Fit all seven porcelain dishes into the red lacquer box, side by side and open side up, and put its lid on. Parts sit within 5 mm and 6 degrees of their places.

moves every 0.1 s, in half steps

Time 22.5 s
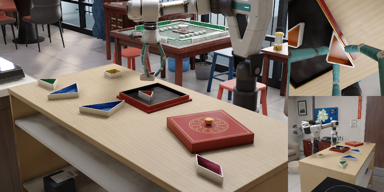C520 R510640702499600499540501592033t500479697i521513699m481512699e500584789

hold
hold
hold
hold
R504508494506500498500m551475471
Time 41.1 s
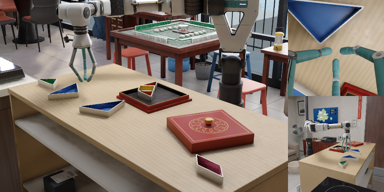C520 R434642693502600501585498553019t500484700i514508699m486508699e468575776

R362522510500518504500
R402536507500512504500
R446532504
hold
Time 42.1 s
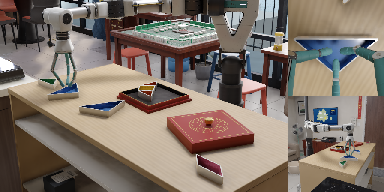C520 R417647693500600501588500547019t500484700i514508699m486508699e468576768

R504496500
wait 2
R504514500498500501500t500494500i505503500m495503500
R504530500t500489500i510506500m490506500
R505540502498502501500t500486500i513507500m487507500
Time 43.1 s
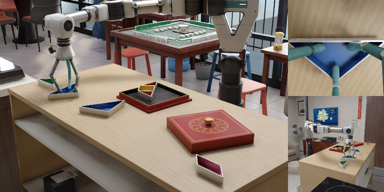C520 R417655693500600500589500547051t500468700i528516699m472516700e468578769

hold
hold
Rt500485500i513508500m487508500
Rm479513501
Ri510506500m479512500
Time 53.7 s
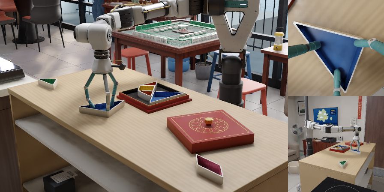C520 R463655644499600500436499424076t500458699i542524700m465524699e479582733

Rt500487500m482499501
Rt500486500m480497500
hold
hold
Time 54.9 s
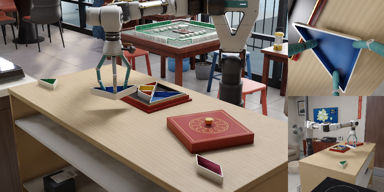C520 R475639653499600499418499443081t500451699i539523699m460523700e474577742

R640490597502590499500
R641496599501592497500
R641498599501592497500
R641498599501590497500
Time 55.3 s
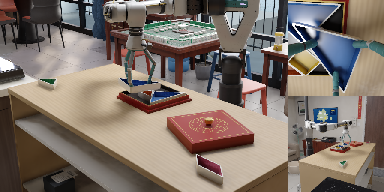C520 R497638668498600500401498490081t500451699i539523699m460523700e471577752

R640496597501584497500
R631500592502572499500
R617504582502556499500
R588512564502536499500
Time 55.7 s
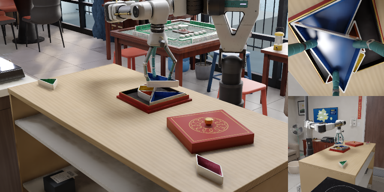C520 R518639683498600500405499532081t500450699i539523699m460523700e470578755

R563516544
R536514526501508497500
hold
hold
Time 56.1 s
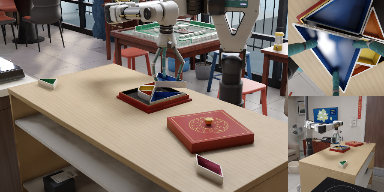C520 R526641689499600501408499539081t500450699i539523699m460523700e470579755

hold
R503498501
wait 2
R503508501502500499500
R502518499
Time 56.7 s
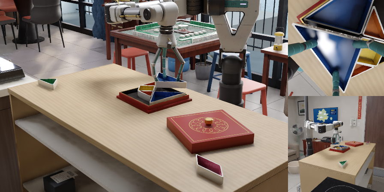C520 R526642689500600501408499539081t500450699i539523699m460523700e470580755

R502524499
R502524499
R501520502501500502500e500502504
R500518500e497498508
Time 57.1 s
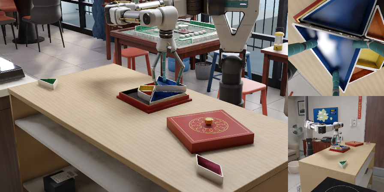C520 R526646688500600502408499539081t500450699i539523699m460523700e471581755

R500518500
R499520498
R500520500
R501518502
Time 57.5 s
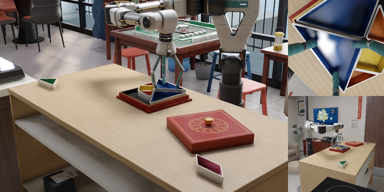C520 R526650688499600502408499540081t500450699i539523699m460523700e471581755

R503514501
R503510501
hold
hold
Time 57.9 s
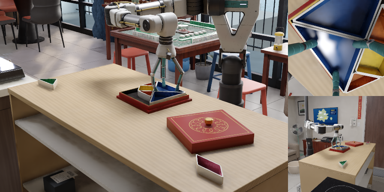C520 R525652688499600502408499540081t500450699i539523699m460523700e471582756

hold
Rt500504500i489493500m505498499
Rt500506500i484490500m508496499
Rt500508501m511495499
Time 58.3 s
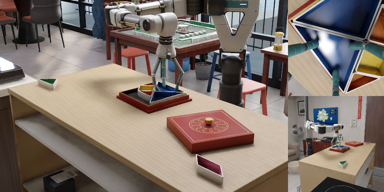C520 R525652688499600502408499540065t500455699i528516700m465520699e471582756

R503500501t500502500m504499500
Rt500498500m497501501
Rt500496500m495502501
hold
Rm498501500
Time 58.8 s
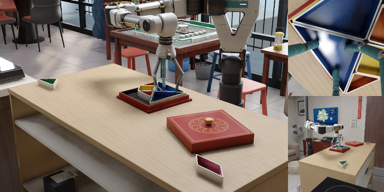C520 R525653688499600502408499540064t500453700i523513699m464521700e471582756

hold
hold
R488462507500504500500t500503500i497499500m503498500
R466430512500506500500t500508500i493496500m508496500
R420424526500514500500t500512500i490494500m511494500
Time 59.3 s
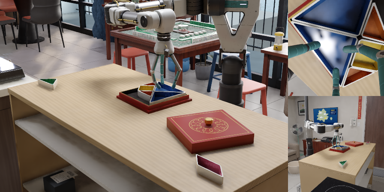C520 R522647689499600502409499541052t500459700i518510700m469518700e470580757

R379442536500520500500t500513500i496498500m511494500
R346468546500526500500t500513500i496498500m511494500
R332484550498530501500t500513500i497499500m511493500
R327494552499532503500t500513500m511494500
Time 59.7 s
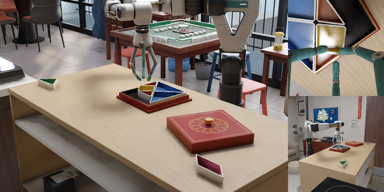C520 R498641696500600502416499554025t500477700i512507699m483510700e468576775

R326496550499534503500t500511500m505497500
R326496550499536503500m503498499
R326496550499538503500t500504498i496497498m506497498
R327496552499540503500t500501500i500499500m501499500
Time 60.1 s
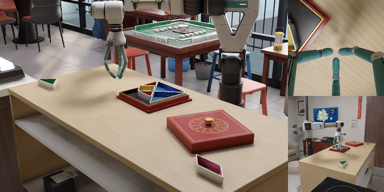C520 R469641703500600501429499570011t500487699i510506698m490506699e468572790

R327496552499540503500i501500500
R327496552499540503500
R327498552499538503500
R327496552499538503500
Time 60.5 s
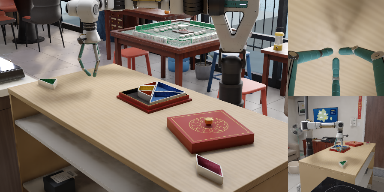C520 R440641711501600501446500584014t500486700i512506699m488506700e469571796

R327498552499536503500
R329498551499536503500
R330498549499532503500
R336500548499530503500e491516418
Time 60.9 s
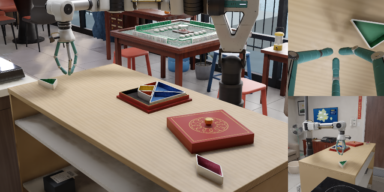C520 R412641719501600500464500593014t500486700i512506699m488506700e468572791

R350504545499524503500e490514394
R379518537501518502500e497508389
R412532529501512504500
R448530516501508504500
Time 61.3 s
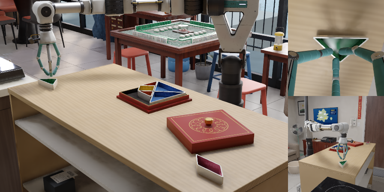C520 R392646725501600500474501596014t500486700i512506699m488506700e468574775

hold
hold
hold
hold
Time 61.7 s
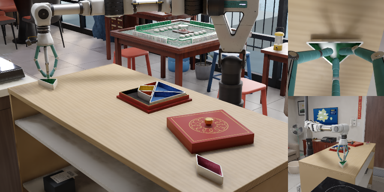C520 R389647725500600500475500597014t500486700i512506699m488506700e468574771

hold
R509516501
R511532500501498502500
R511540500
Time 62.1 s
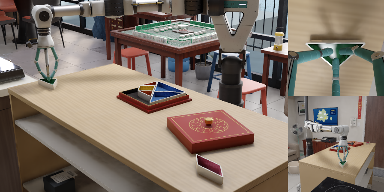C520 R390650725500600500474500597014t500486700i512506699m488506700e468575772

R507536501
R508522503498500501500
hold
hold
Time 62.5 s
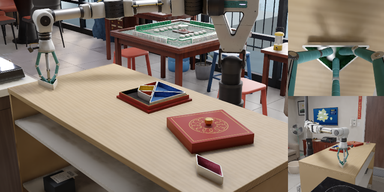C520 R390655725500600500474500597014t500486700i512506699m488506700e468577773

R505498502
hold
hold
hold
Rt500487500i511507501m486508500
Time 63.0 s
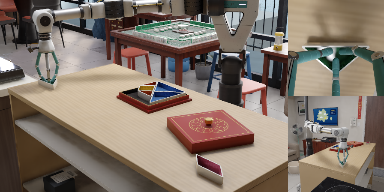C520 R390655725500600500474500597014t500486700i512506699m488506700e468577773

hold
Ri509505500m485509500
Ri509504500m488507500
Rt500496499i510503499m482511500
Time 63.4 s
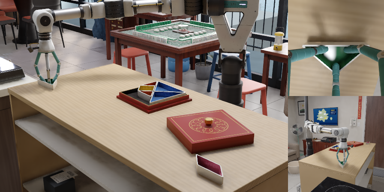C520 R390655725500600500474500597038t500475700i521514699m478513698e468577773

Rt500495499i512503500m480512501
Rt500494500i513500501m476514503
Rt500493501i513497503m476513503
Rt500491503i513494504
Rt500491503i511491503
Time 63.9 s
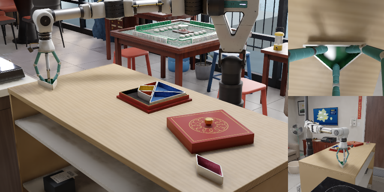C520 R390655725499600500474500597041t500474699i523515699m477513697e468577773

hold
hold
hold
R509464501
R516430498500494500500
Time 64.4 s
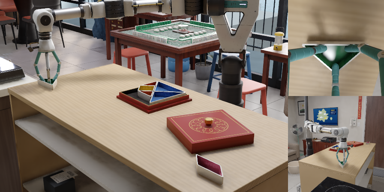C520 R390654725499600500474500597041t500472700i523513700m477512697e468577773

R547402483500474500500
R584398468500450500500
R621426452500426500500
R644456440500410500500
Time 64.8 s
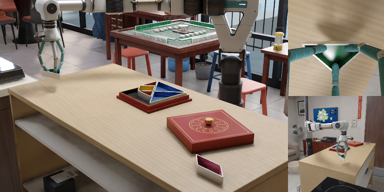C520 R400639721499600500453500589041t500471700i523513700m477512697e468572782

R655482436499398498500
R659492434499392498500
R657496435499388496500
R655498436499386498500
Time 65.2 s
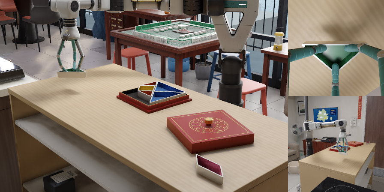C520 R424637710499600499412499548041t500471700i523513700m477511697e468572790

R653498437499386496500
R652498437499386498500
R653498435499388498500
R655498434499388498500
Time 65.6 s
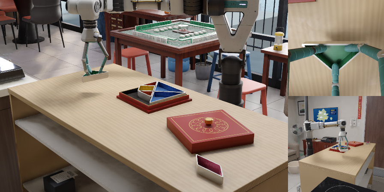C520 R448638699500600498401499486041t500471700i523513700m477511697e468572788

R658498432501394497500
R658498432501400497500
R650498438499414498500e499508432
R635502444499430498500
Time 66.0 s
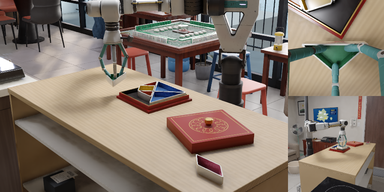C520 R473638688501600499424500435041t500471700i523513700m477511697e468575777

R604510458499454498500
R574516470499476498500
R541516484
R521508494
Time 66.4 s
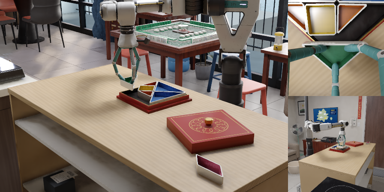C520 R487640682502600499439500421041t500471700i523513700m477511697e468576770

hold
hold
hold
R501506502497500499500
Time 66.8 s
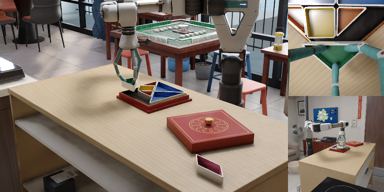C520 R488641682502600499439500421041t500471700i523513700m477511697e468576769

R499516503497502499500
R499524503
R501524502
R503522501
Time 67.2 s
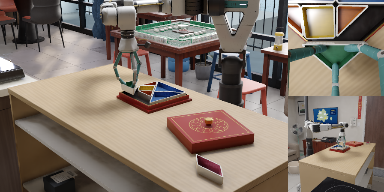C520 R488645682503600498439500421041t500471700i523513700m477511697e468577770

R504518500
R506518500
R507520501
R507522501
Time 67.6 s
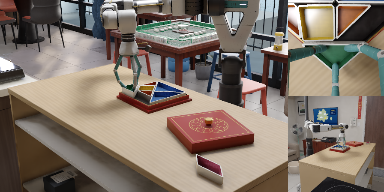C520 R488649682503600498439500421041t500471700i523513700m477511697e468578770

R504520500
R504514500
R503510501
hold
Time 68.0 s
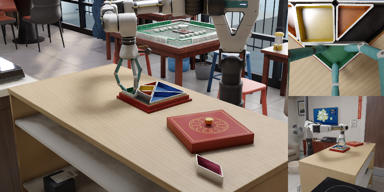C520 R488652682503600498439500421041t500471700i523513700m477512697e468578770

hold
hold
Rt500503499i497499499m511495503
Rt500505498i495499498m510497503
Rt500507497i493499497
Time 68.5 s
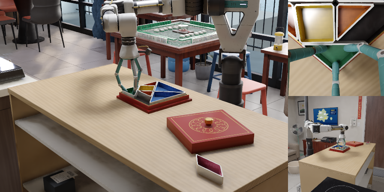C520 R488652682503600498439500421034t500474699i521512700m483510700e468578770

Rt500501499i497500499m505498500
Rt500498501i502500501
Rt500497501
Rt500498501
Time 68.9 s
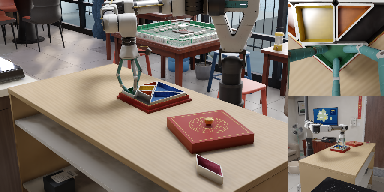C520 R488652682503600498439500421030t500473699i520512699m488508700e468578770

hold
Ri501501500
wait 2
R501456493t500506500i496498500m498500499
R497420475500502500500t500511500
R483406431501506502500t500505500i496498500
